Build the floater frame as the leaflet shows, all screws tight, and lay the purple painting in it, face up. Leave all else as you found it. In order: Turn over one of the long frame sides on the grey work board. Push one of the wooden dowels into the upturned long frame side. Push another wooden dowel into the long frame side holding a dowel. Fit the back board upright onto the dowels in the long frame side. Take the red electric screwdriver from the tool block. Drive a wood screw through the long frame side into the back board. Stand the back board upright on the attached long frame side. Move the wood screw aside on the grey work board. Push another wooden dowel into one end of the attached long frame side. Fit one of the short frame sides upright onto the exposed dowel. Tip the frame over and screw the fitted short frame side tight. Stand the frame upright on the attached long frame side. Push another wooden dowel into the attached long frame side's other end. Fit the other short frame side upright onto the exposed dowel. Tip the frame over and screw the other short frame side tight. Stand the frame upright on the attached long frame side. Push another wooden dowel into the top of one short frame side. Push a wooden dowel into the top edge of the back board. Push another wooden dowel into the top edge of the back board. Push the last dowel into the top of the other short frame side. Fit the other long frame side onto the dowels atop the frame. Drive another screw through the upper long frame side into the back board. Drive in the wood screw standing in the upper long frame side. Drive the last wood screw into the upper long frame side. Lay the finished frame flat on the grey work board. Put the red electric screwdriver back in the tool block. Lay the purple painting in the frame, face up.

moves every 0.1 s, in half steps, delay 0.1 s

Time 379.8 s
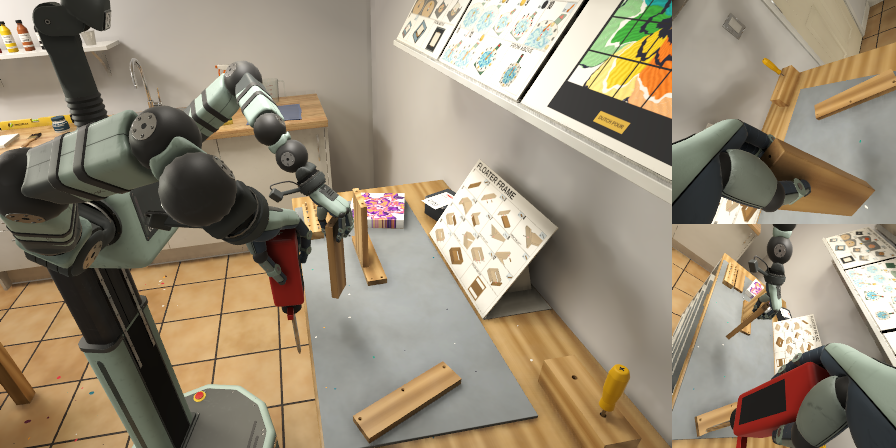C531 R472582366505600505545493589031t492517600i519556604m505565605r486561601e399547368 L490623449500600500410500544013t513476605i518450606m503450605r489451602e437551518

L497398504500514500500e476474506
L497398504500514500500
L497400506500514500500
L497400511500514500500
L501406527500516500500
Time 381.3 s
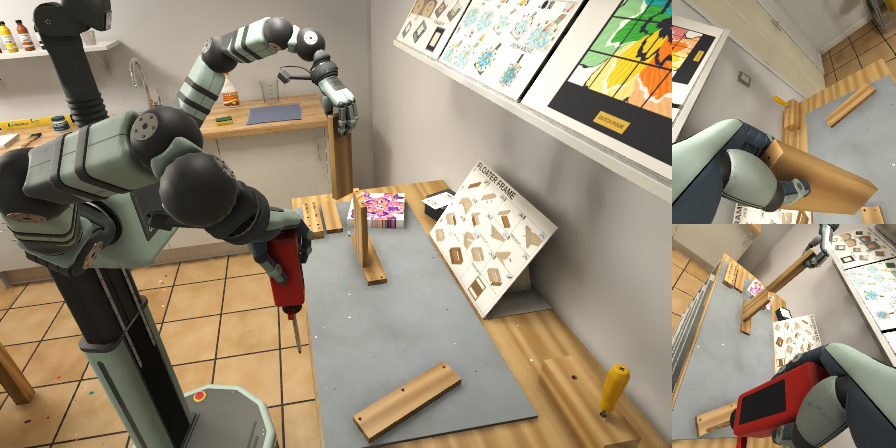C531 R473582366505600505545493589031t492517600i519556604m505565605r486561601e399547368 L497577488500600500435501576013t513476605i518450606m503450606r490451602e421541542

L511498601500514500500
L511498601500514500500
L509498602500514500500
L510496599500514500500
L510498599500512500500
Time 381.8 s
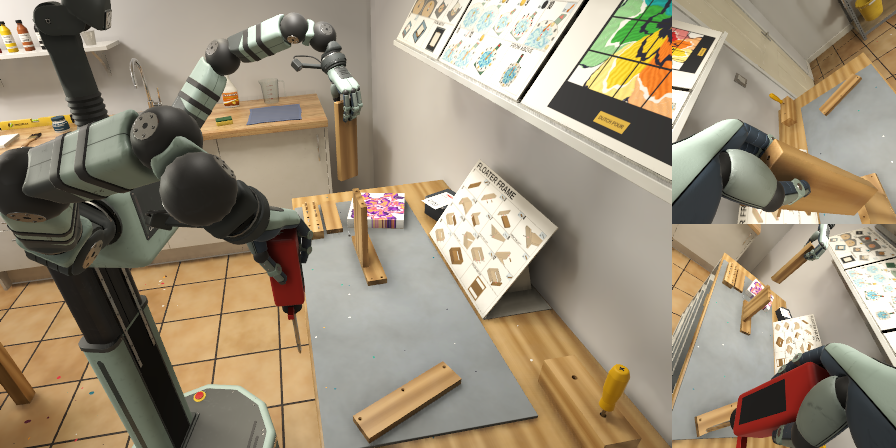C531 R473582366505600505545494589031t492517600i519556604m505565605r486561601e399547368 L501577514500600499445501584013t513476605i518450606m503450606r490451602e421543548

L510504599502514499500
L510512595502514499500
L509528588500516500500
L507548580500518500500
L504570562500518500500
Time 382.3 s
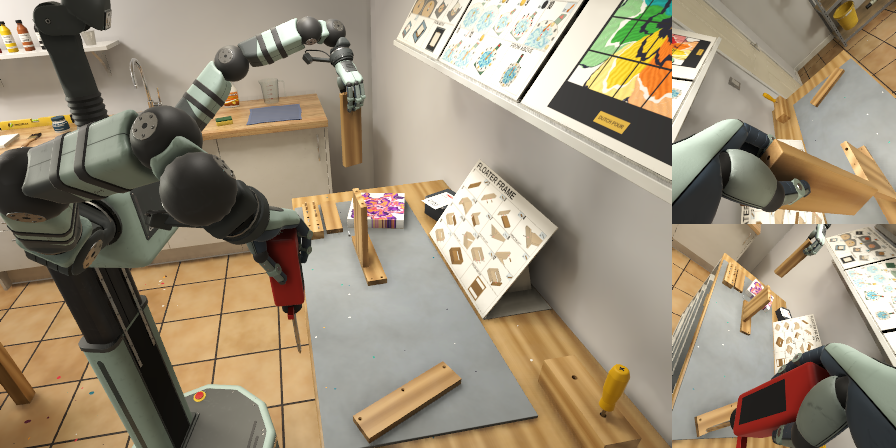C531 R473582366505600505545493589031t492517600i519556604m505565605r486561601e399547368 L505580539501600500456501590013t513476605i518450606m503450606r490451602e427549548

L501584540500516500500
L497594520500514500500
L496596505500514500500
L495596498500514500500
L495596498500514500500
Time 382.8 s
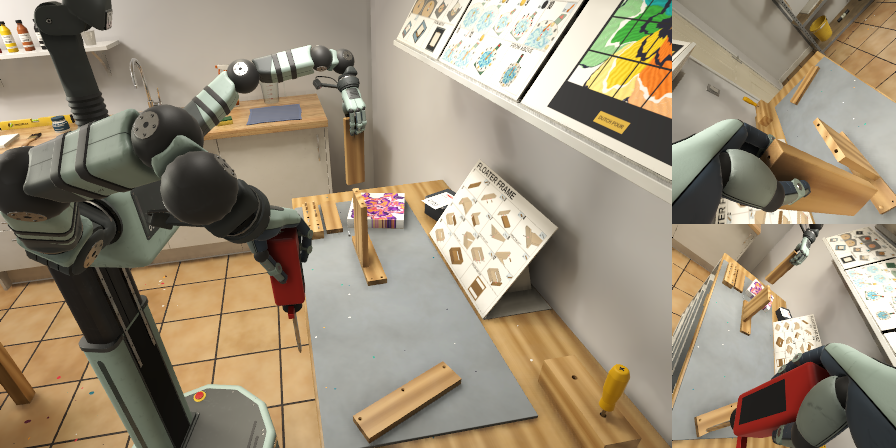C531 R473582366505600505545494589031t492517600i519556604m505565605r486561601e399547368 L506602549500600500470500595013t513476605i518450606m503450606r490451602e430558556

L496596500499512498500
L496598500499512498500
L496598500500514500500
L496592500500514500500
L496578500500510500500
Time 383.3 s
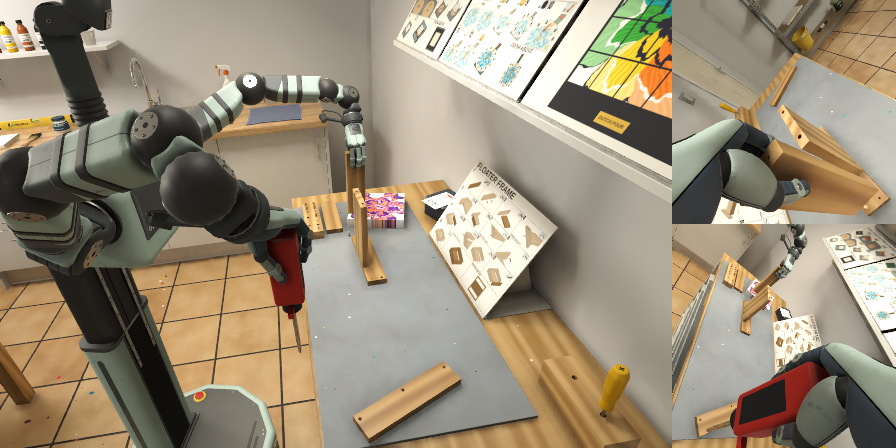C531 R473582366505600505545494589031t492517600i519556604m505565605r486561601e399547368 L506629549500600499482501598013t513476605i518450606m503450606r490451602e433569560

L496556500501508497500
L495528498
L495508498
L495496498500500500500
hold
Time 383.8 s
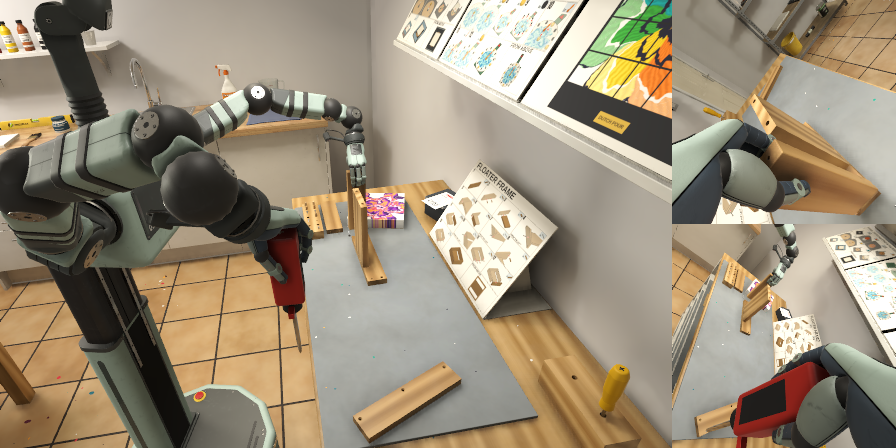C531 R473582366505600505545494589031t492517600i519556604m505565605r486561601e399547368 L506642549500600500489500599013t513476605i518450606m503450606r490451602e436575560

L497498499
L499502498499500498500
L502504495498500496500
L502506495500500496500
L500506496500498496500
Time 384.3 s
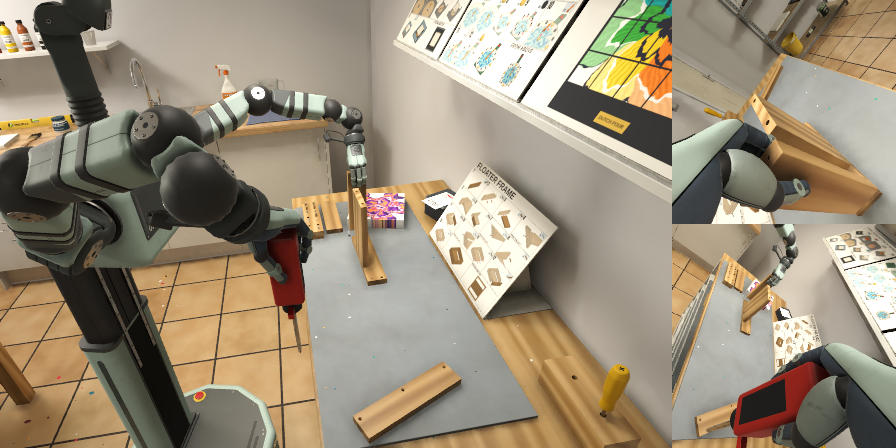C531 R473582366505600505545494589031t492517600i519556604m505565605r486561601e399547368 L507642548501600499489501599013t513476605i518450606m503450606r490451602e436576560

L498502496
hold
hold
hold
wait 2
L495498498
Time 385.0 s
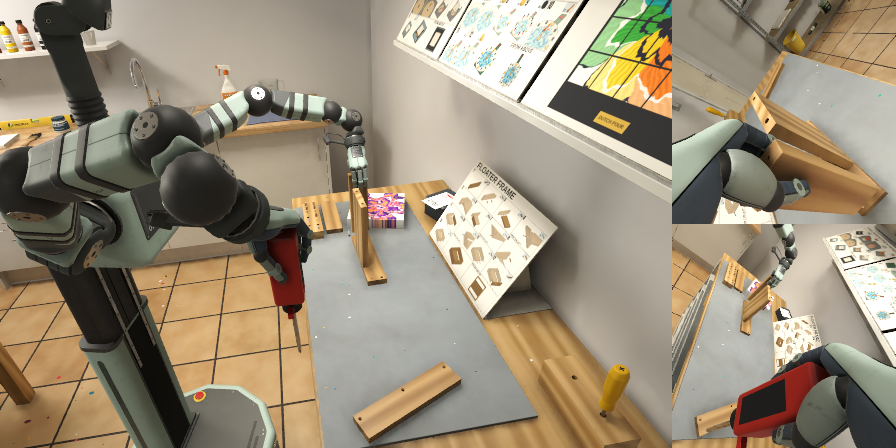C531 R473582366505600505545494589031t492517600i519556604m505565605r486561601e399547368 L507644548503600499488501599013t513476605i518450606m503450606r490451602e436576561

L494498497
hold
Lt501483495m500503499
hold
hold
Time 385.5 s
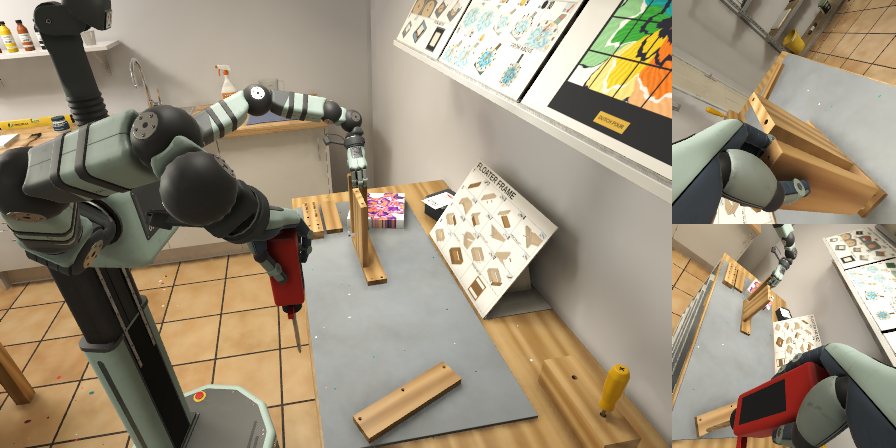C531 R473582366505600505545494589031t492517600i519556604m505565605r486561601e399547368 L507644547503600499488501599013t513476605i518450606m503450606r490451602e436576561

L497500499
L496504500
L496506500
L496508500
L497508499
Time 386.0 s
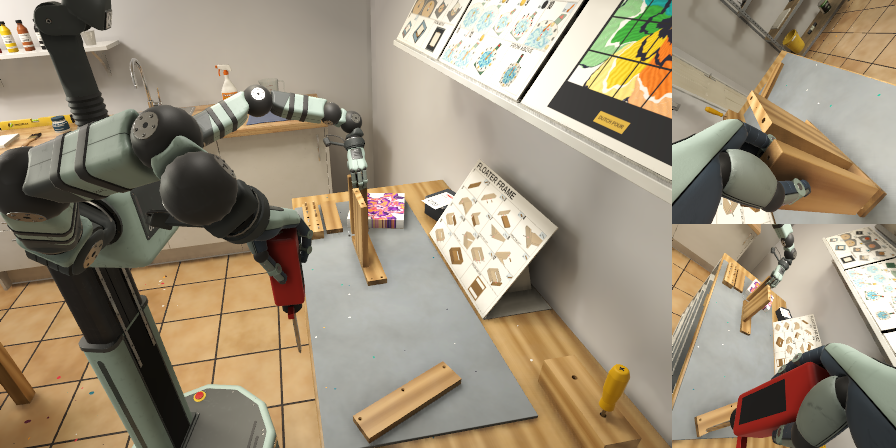C531 R473582366505600505545494589031t492517600i519556604m505565605r486561601e399547368 L507645547503600499488501599013t513476605i518450606m503450606r490451602e436577561

L496508500
L496508500
L496512500
L496514500
L496516500
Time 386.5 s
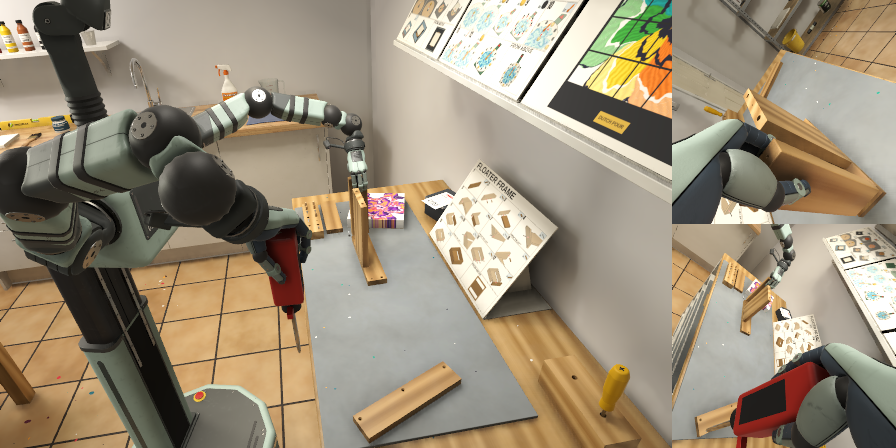C531 R472582366505600505545494589031t492517600i519556604m505565605r486561601e399547368 L507647547504600499488501599013t513476605i518450606m503450606r490451602e436578561

L496520500
L496520502
L496520502
L496518500
L496518500
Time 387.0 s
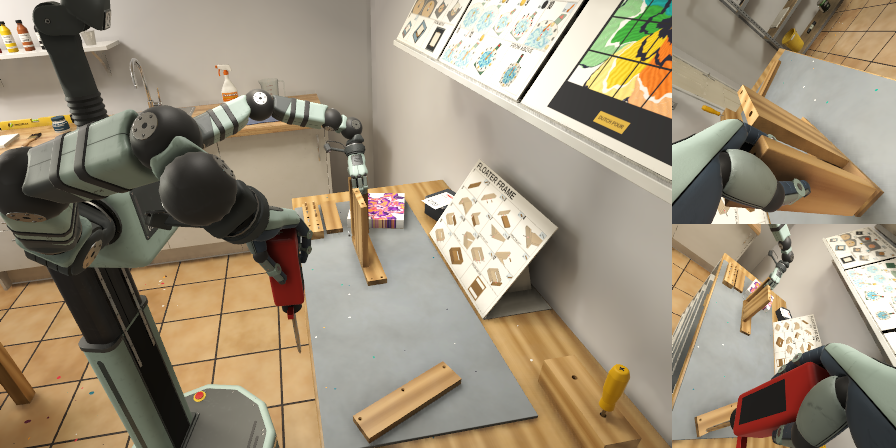C531 R472582366505600505545494589031t492517600i519556604m505565605r486561601e400547368 L507650547503600499488501599013t513476605i518450606m503450606r490451602e437580561

L496518500
L496518500
L496518502
L496518502
L496518500
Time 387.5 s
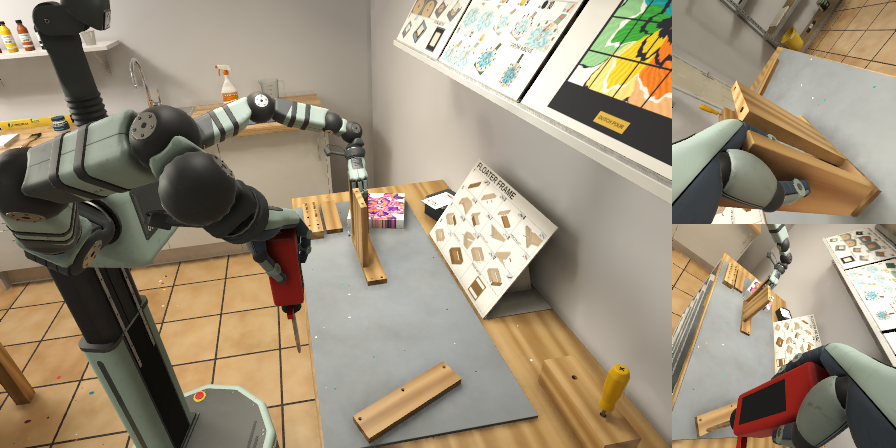C531 R472582366505600505545494589031t492517600i519556604m505565605r486561601e399547368 L507653547504600499488501599013t513476605i518451606m503450605r490451602e437582561

L496520500
L496520500
L496522500
L496526500
L496530500
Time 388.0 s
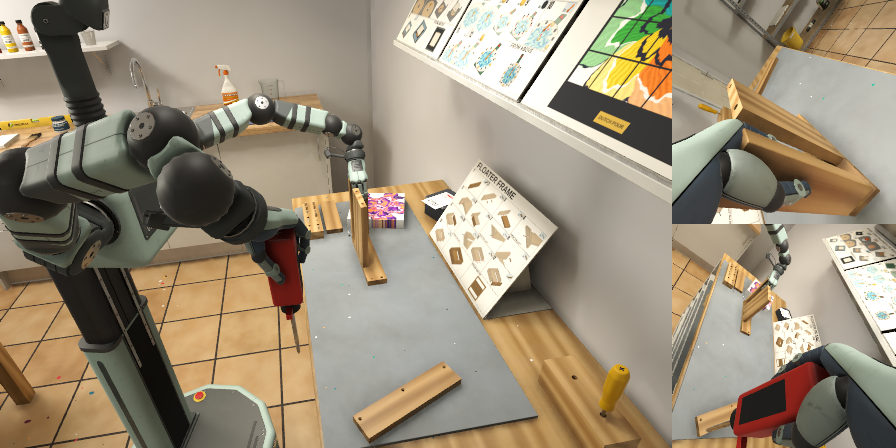C531 R472582366505600505545493589031t492517600i519556604m505565605r486561601e400547368 L507655547504600499488501599013t513477605i518451606m503451605r490452602e438583561

L495532503
L495532503
L495536503
L495538503
L495540503
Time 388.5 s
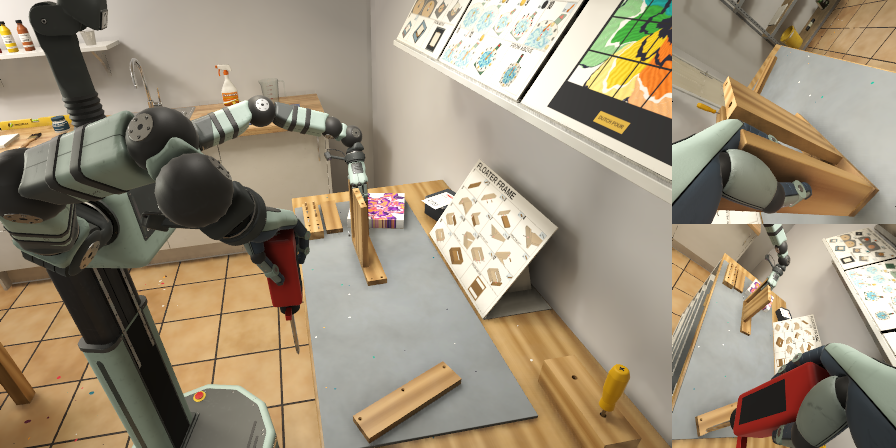C531 R472582366505600505545493589031t492517600i519556604m505565605r486561601e400547368 L507657547504600500488501599013t513478605i518453605m503452605r490453602e438585560

L496544505
L494546506
L494544506
L503502505500500500500
hold
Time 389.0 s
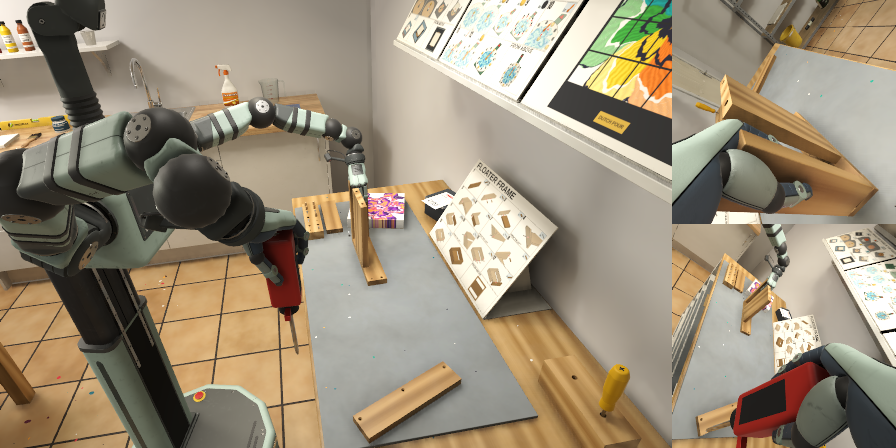C531 R472582365505600505545493589031t492517600i519556604m505565605r486561601e400547368 L507658547504600500487500599014t513479606i518453605m503452605r490453602e439586560

Lm500502499
hold
L494506501
hold
hold
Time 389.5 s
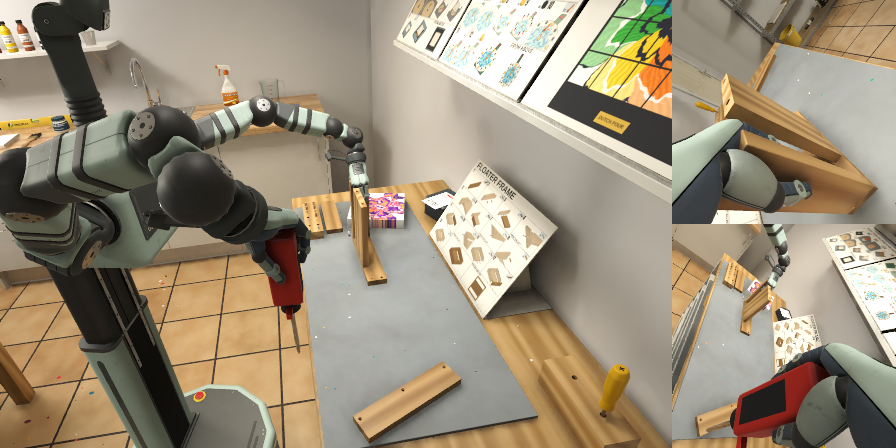C531 R472582366505600505545493589031t492517600i519556604m505565605r486561601e399547368 L508657547504600500488500599013t513478605i518452605m503452605r490452602e439584560

L496510502
L496516502
L496522502
L496526502
L497532504
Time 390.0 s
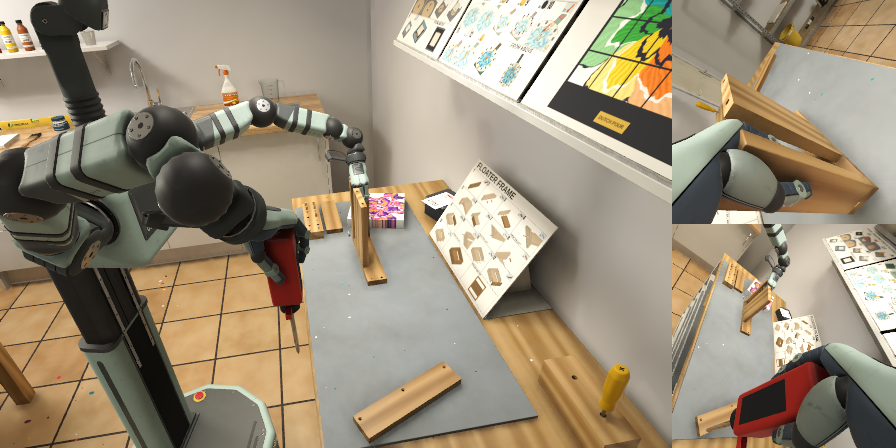C531 R472582366505600505545493589031t492517600i519556604m505565605r486561601e400547368 L508657547505600500487500599013t513478606i518453605m503452605r490453602e439585560

L497534504
L497536504
L497538504
hold
hold
